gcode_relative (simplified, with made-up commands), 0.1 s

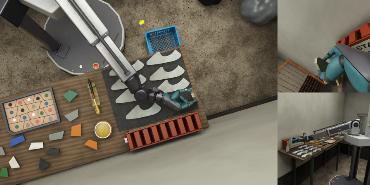R 817 -168 957, 62 78 -2, 78 -62 -2, 14, tips 14 23 122, 15 73 123, 7 32 70, -8 28 65, -17 31 57. Base. Camera 644 -355 2144, -4 8 -100, 90 44 0

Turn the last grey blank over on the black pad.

G91 G1 X-6.5 Y-7.3 Z-6.7 A-2.6 B2.4 C0.3 S0.0
